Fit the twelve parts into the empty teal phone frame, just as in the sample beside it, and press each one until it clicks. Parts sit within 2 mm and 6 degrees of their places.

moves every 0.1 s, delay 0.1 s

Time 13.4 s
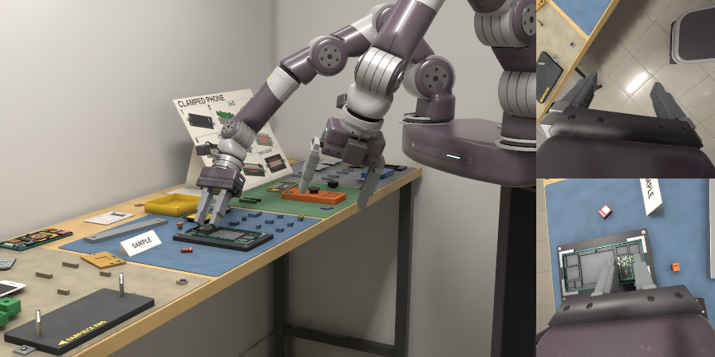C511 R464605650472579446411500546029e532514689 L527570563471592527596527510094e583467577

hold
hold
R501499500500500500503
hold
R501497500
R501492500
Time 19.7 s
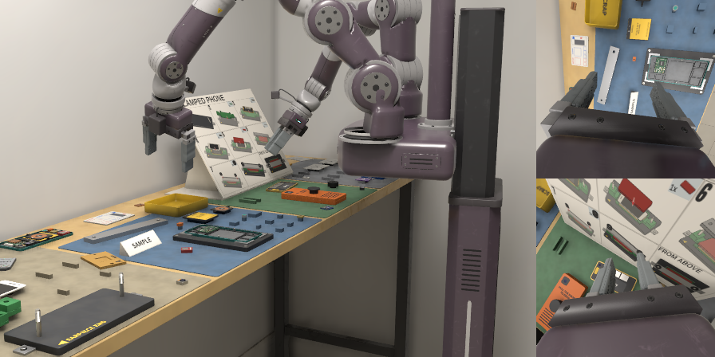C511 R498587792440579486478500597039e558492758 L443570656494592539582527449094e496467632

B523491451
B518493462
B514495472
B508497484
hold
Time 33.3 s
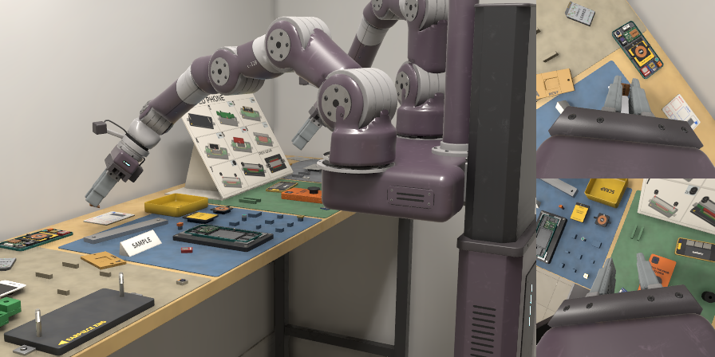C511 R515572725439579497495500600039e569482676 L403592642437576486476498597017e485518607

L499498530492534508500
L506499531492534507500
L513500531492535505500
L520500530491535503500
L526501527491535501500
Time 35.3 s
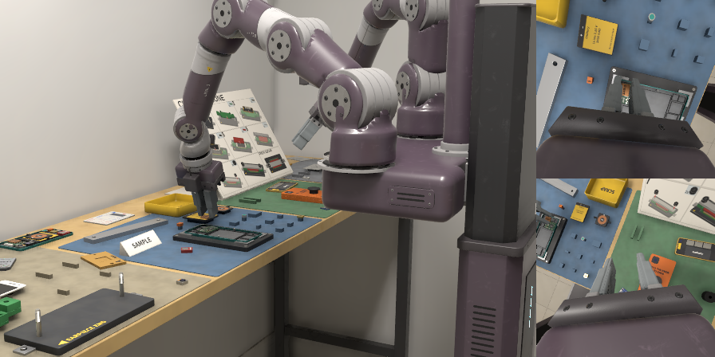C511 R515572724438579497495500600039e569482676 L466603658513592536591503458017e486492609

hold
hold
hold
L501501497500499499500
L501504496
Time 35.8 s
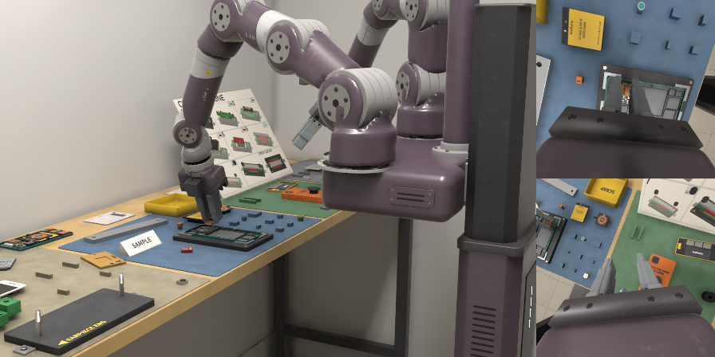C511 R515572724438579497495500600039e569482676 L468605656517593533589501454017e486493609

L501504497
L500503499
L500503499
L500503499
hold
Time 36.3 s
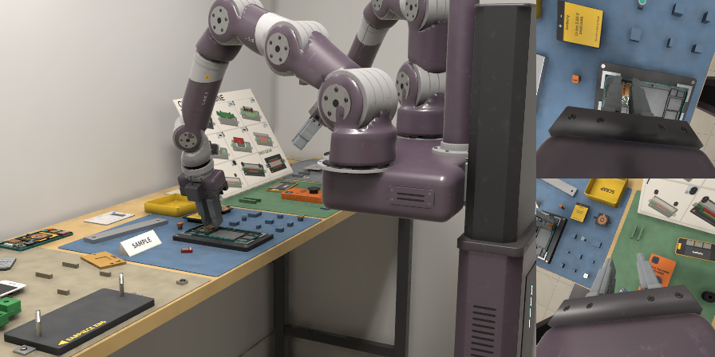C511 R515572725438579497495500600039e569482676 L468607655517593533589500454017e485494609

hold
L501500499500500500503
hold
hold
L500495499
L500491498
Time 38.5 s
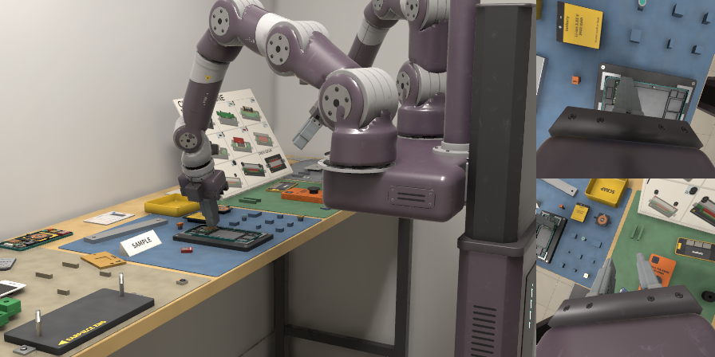C511 R515572724438579497495500600039e569482676 L468607656517593534589500454000e485495610

L500513498
hold
hold
L501504498
L500495498
L497487495500495500500
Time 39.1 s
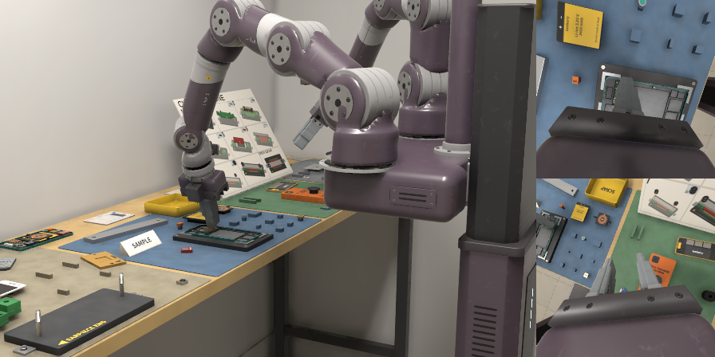C511 R515572724438579497495500600039e569482677 L468607656517593534589500455000e485495609

L493480492500489501540
L488480487500480501500
L482484485499472500500
L479489483499468500500
L479493483499467500500
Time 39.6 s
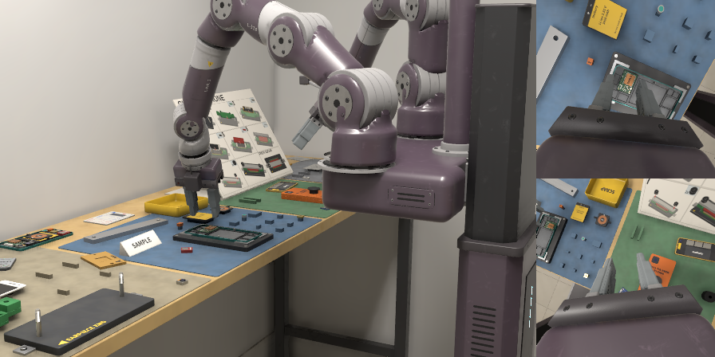C511 R515572724438579497495500600039e569482676 L463600651507593536598500480040e486487605

L480495481499467500500
L481495478499467500500
L483496476500467500500
L484497476500468500500
L486498474500467500500
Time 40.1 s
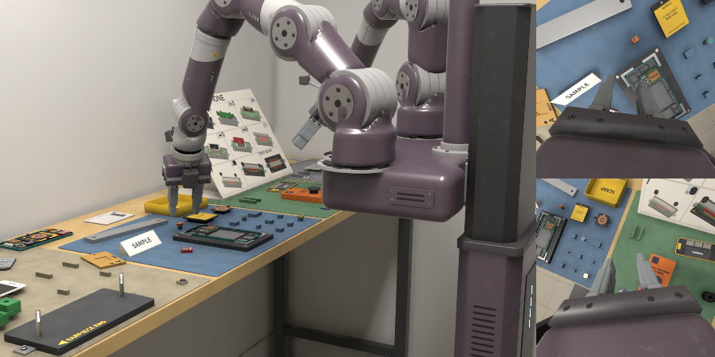C511 R515572724438579497495500600039e569482676 L453597641486593533592500539040e487482600

L487499471499467501500
L489499469499467501500
L491499468500468501500
L494500466500468502500
L496500463500467502500
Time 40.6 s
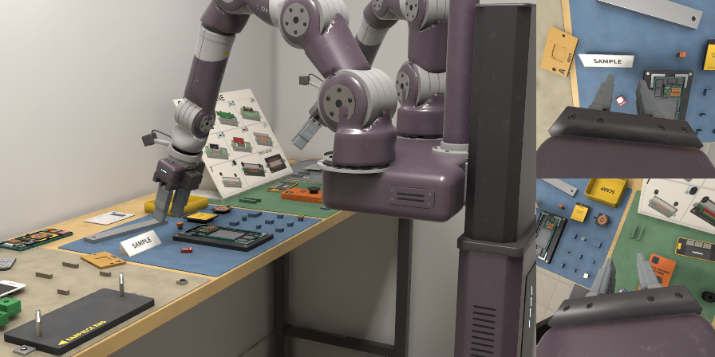C511 R515572724438579497495500600039e569482676 L446596627470593519554501584040e490481595

L499500461500466502500
L501501459499466503500
L503502459499468503500
L505502459499469503500
L509502457499468504500
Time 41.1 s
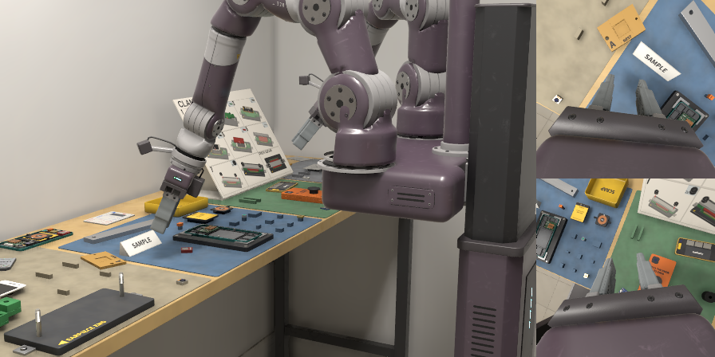C511 R515572724439579497495500600039e569482676 L446597607460592497497502600040e495482589

L512504454498467505500
L515505451498467506500
L517507451497468506500
L519509453497470506500
L519512459497474505500
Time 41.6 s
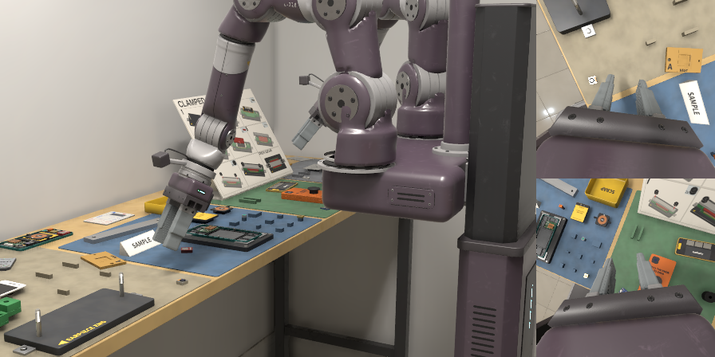C511 R515572724438579497495500600039e569482676 L453599583461588471443502582040e498485584

L515514470498481504500
L509513482498488502500
L504508491499495501500
Re500499500 Le505506497
L501500499
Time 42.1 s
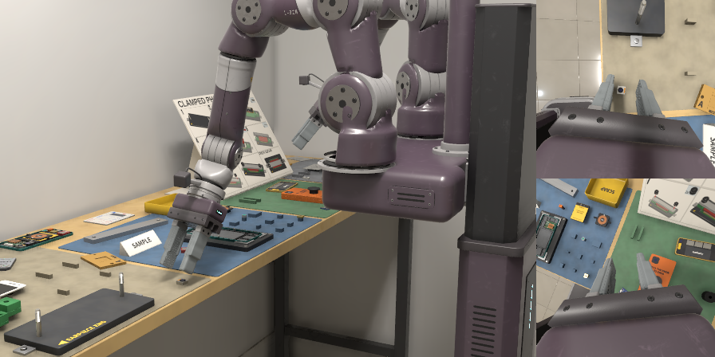C511 R515572724439579497495500600039e569482676 L459605570467584457421500561040e498490583

hold
hold
hold
hold
hold
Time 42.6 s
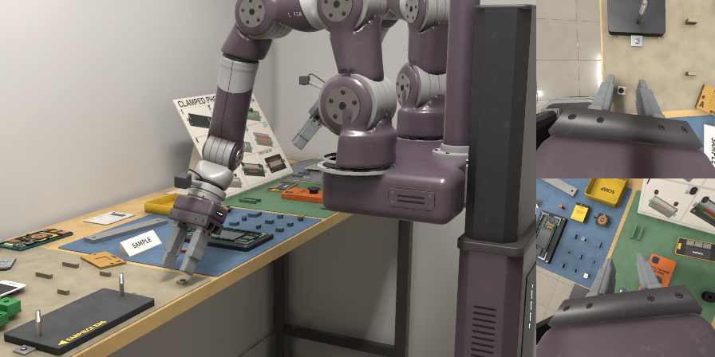C511 R515572724439579497495500600039e569482677 L459605570467584457421500561040e499491582

L500500500
hold
hold
hold
L502503499500498500500
L503508498500497500500
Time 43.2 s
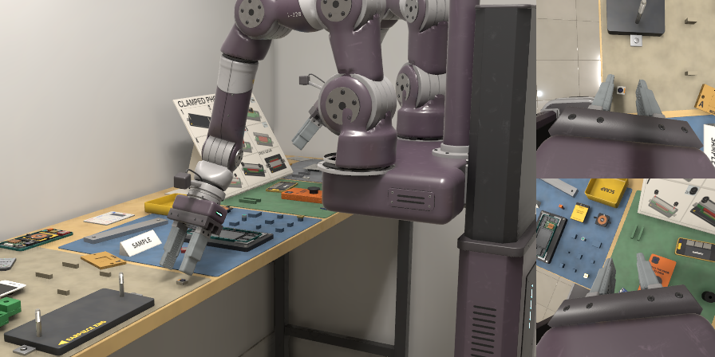C511 R515572724439579497495500600039e569482677 L459606570467584457421500561040e499491582

L504510498500496500500
L503509499500496500486
L502508499
L501506499
L501503499
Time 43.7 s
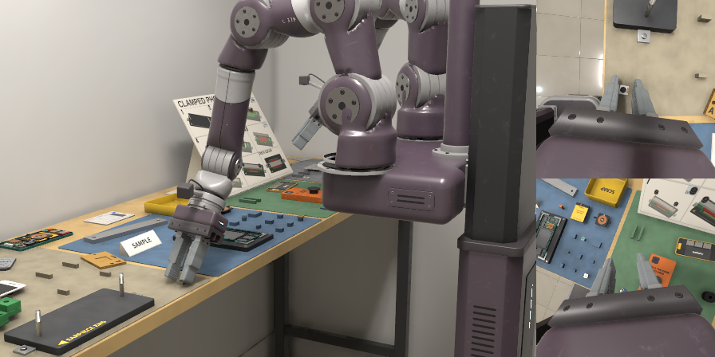C511 R515572724439579497495500600039e569482677 L460610569469584455417500556026e497495584

L501502499
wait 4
L501500499
L501498499
L501497499
hold
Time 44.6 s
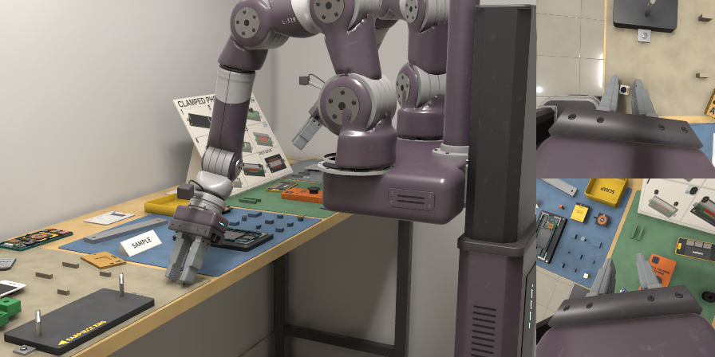C511 R515572724439579497495500600039e569482677 L460610569469584455418500557026e497496584

hold
L500499499500500500486
hold
hold
hold
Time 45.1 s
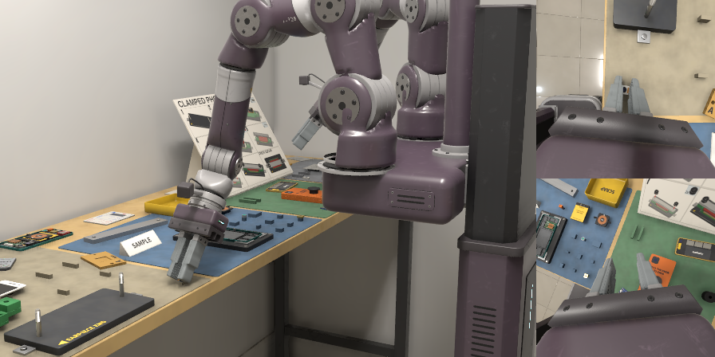C511 R515572724439579497495500600039e569482677 L460610569470584455418500557015e497495584

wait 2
L498491504501503499500
L494483511502508498500
L488479524503518495500
L483480535504526493500
L481483541505530492500
L482488542505531493500
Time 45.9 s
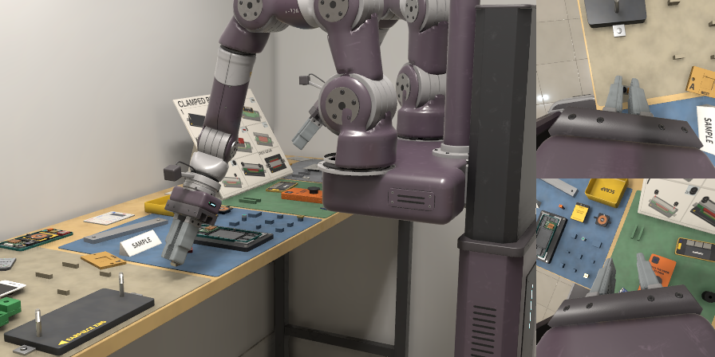C511 R515572724438579497495500600039e569482677 L456602579466588466433503574015e498487584

L484491542505532494500
L486493540505533495500
L489494540505534495500
L491495538504533496500
L493496537504533497500
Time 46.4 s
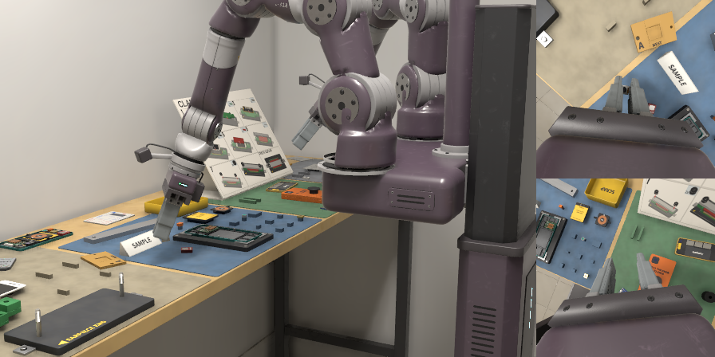C511 R515572724439579497495500600039e569482677 L447598600465594494485501599015e494482587

L495497536504534498500
L498497535504535499500
L500498533504534499500
L502498531504534500500
L504499528504533500500
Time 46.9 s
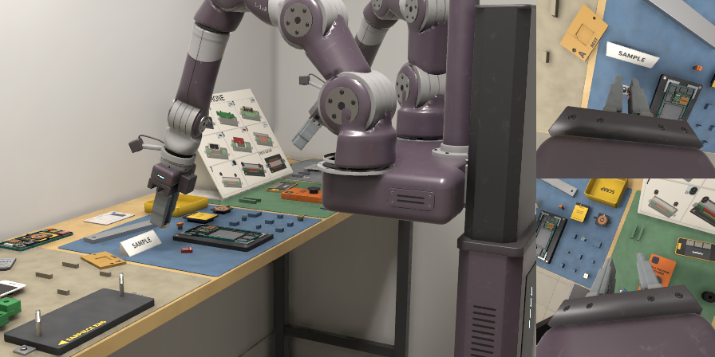C511 R515572724438579497495500600039e569482676 L445597619473594519544495590015e486479591

L506499527505533501500
L508500525505533501500
L509500523505533502500
L510500521505533502500
L511501520505533503500
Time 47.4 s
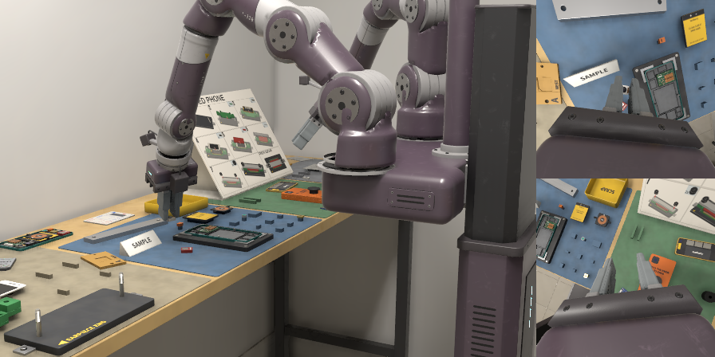C511 R515572724439579497495500600039e569482676 L447597634488592538587491549015e482482593

L512502519505533503500
L514504517506533503500
L515504515507532503500
L515506514507531503500
L514509513507530503500
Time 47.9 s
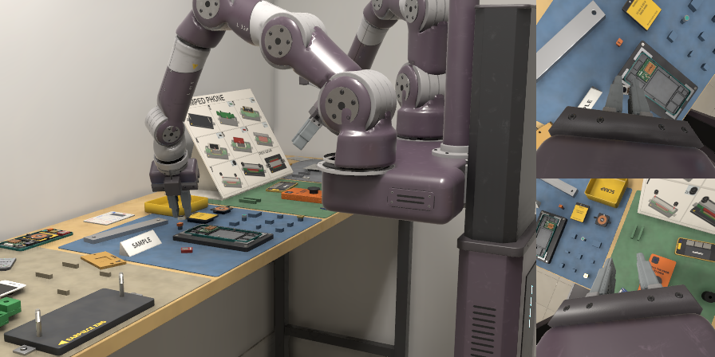C511 R515572724439579497495500600039e569482676 L453598644509588547599494492015e479488596

L512513510506525502500
L509515506505518502500
L505510502503509501500
L502503500501503501500
hold
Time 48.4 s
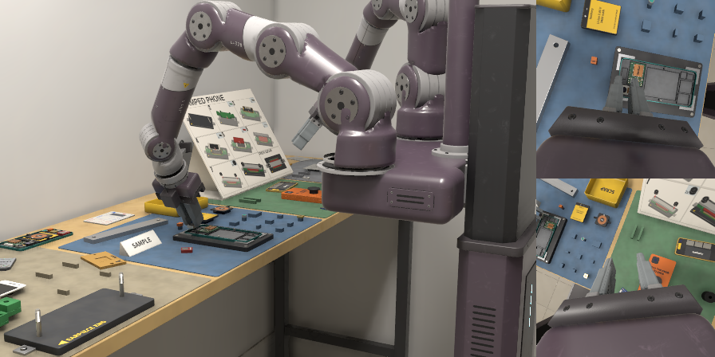C511 R515572724439579497495500600039e569482676 L459605649525584549589500454015e476497599

hold
L501501498
L501503498
L501503499
L500503499
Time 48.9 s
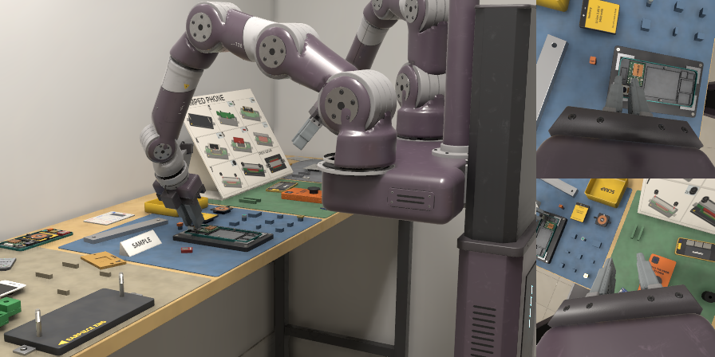C511 R515572724439579497495500600039e569482676 L459605649524584549589501454015e476498599

L500503499
L500503499
hold
hold
hold
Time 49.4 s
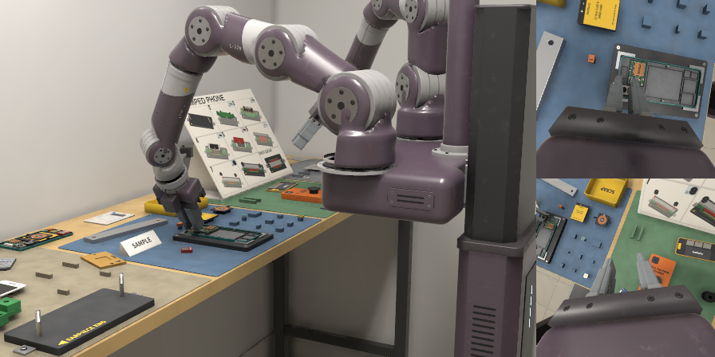C511 R515572724439579497495500600039e569482676 L459607649524584548589501454015e475499599

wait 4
L501498499500500500510
L501498498500500500504
L501496499
L500492499
L501491499
L501494499
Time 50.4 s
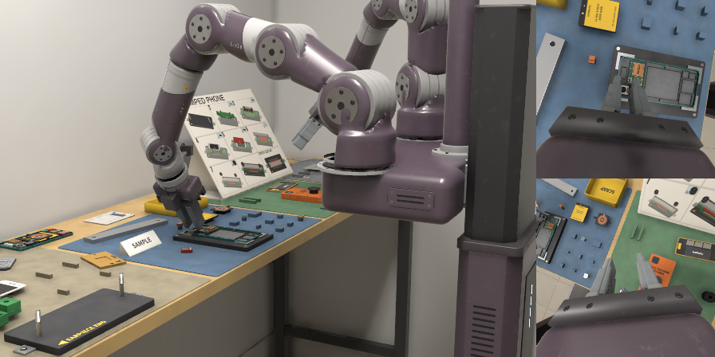C511 R515572724439579497495500600039e569482676 L459605649524584548589501454019e476498599

L501497500
hold
hold
L501500499500500500481
hold
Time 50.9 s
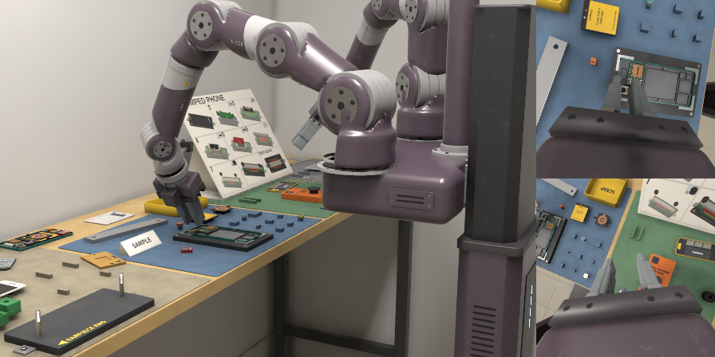C511 R515572724439579497495500600039e569482676 L459604649524584548589501454019e476497599

hold
hold
hold
L500503499
L500507499
L500509499
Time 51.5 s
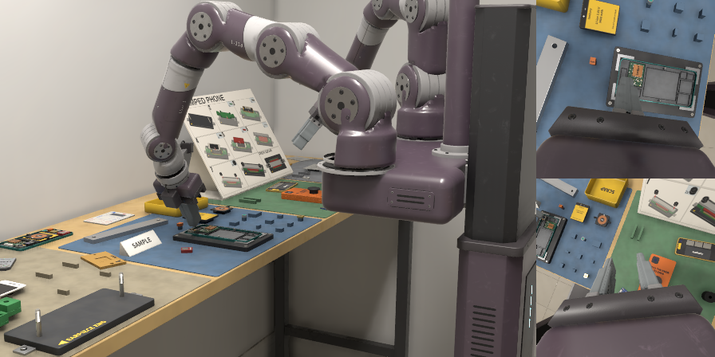C511 R515572724438579497495500600039e569482676 L459605649524584548589500454000e476497599

L500509499
L501510499
L501512499
L501513499
hold
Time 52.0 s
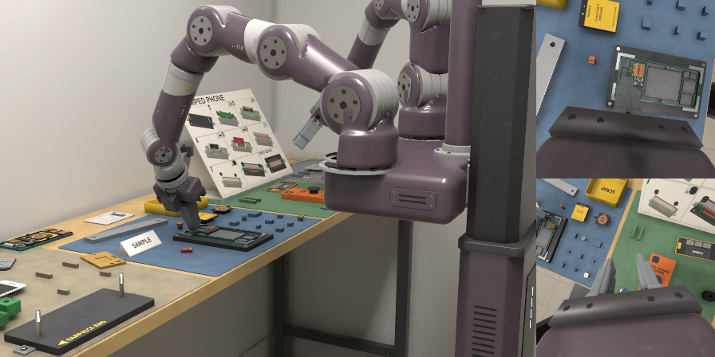C511 R515572724438579497495500600039e569482677 L459606649524584549589501454000e475499599

hold
R499505501498505500500 L501504499
R499511503496511499503 L501495498
R494514507494520499500 L500486495
R491513510492527499500 L497478490500499500539
R491512511491531498500 L493476478500497500500
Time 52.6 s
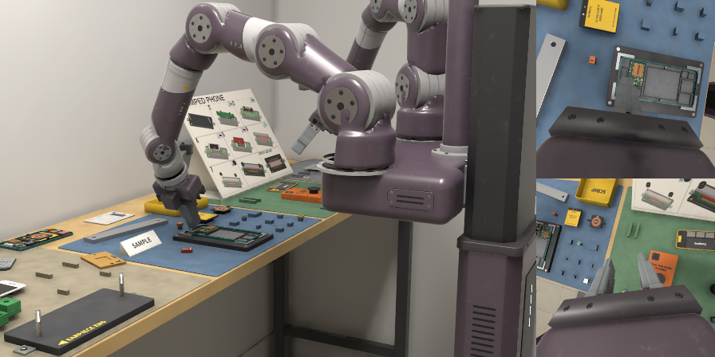C511 R514576726439579502511505599042e568483677 L459604648525584548589500454000e476497599

R492512512490533498500 L489476466500495500500
R494512510491533498500 L485480458500494500500
R496512508491532497500 L483484454500494500500
R499512506491532497500 L482487452500494499500
R502511505492533497500 L483489451499493499500
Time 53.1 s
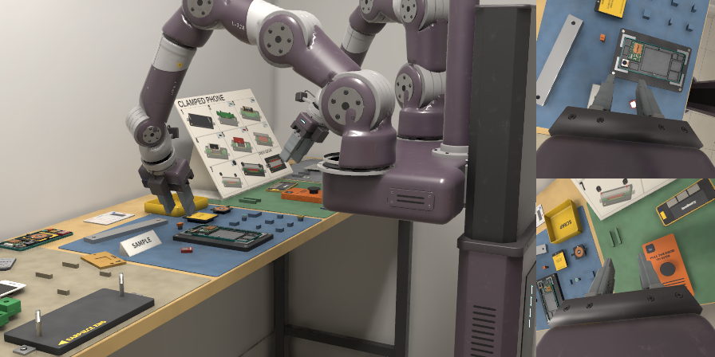C511 R510583732449584520562520576042e562484679 L452593632520584551593501462039e476486586

R506511502493532496500 L483491452499493500500
R508510500494531495500 L483492453499493500500
R511511498495531495500 L484493454500494500500
R514512495496533494500 L484494456500495500500
R517512492497532494500 L488495465499497500500
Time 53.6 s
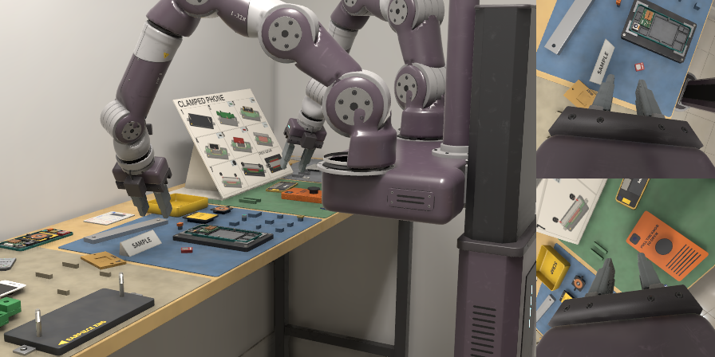C511 R512589733471590533594521526042e552480683 L444589607514584553597501474039e474482569

R519512490498532493500 L492496475
R522511488500531493500 L496498487
R524512486501531492500 L499499495500499500500
R526512483502530491500
R527513481503530490500 L501499500500500500500
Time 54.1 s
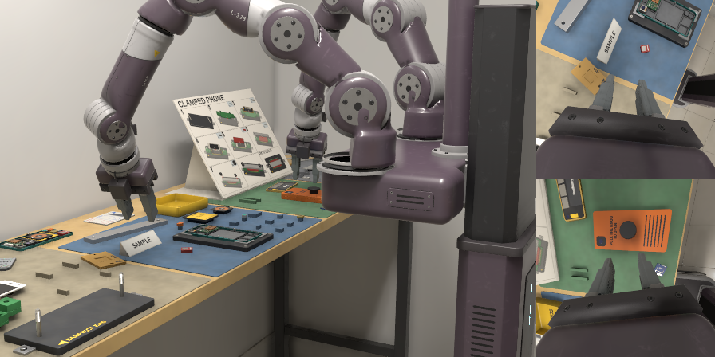C511 R522595729503592539595510470042e541479685 L439587596512584553597500477039e473482562

R527513480505529490500 L501500500
R527514480506526490500
R522514483506520491500
R515513488504513494500
R508508494502506497500
